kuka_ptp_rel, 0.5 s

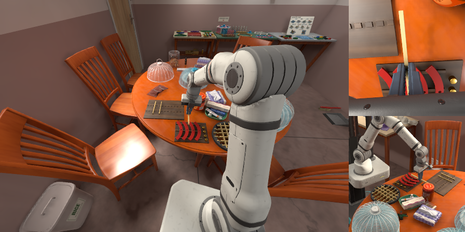R joints -24 23 103 4 54 9, 524 221 80, -2 6 -100, 21 -98 -6, 5. Torso joints 325. Camera 1 171 597, 66 18 -73, 26 -96 0

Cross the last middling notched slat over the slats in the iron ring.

PTP_REL {A1 12.64, A2 -8.30, A3 12.66, A4 4.19, A5 -3.54, A6 -15.64}
GRIP(0.0)
